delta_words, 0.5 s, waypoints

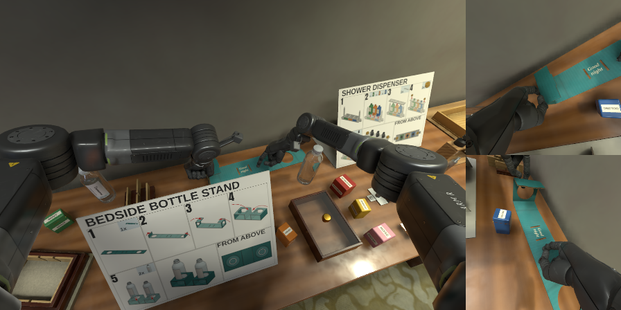R 161 651 486, 6 96 -26, -86 18 47, 0, tips 33 78 94, 29 110 122, 5 40 64, -10 38 59, -22 38 54. L -83 587 373, 12 93 -34, 49 -36 -79, 0, tips 33 -78 94, 29 -110 121, 5 -40 64, -10 -38 59, -22 -37 55. Base. Camera 671, 0 76 65, 100 0 0

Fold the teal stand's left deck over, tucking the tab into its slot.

R right 2 down 9 near 2 tipnear 1 tipright 2t500501500i496501499m500500501r500500500l500500500 L right 62 down 20 away 24 tipaway 1 cw 11 tipright 4t500500500i501499500m500500500r500500500l500500501 B500500500
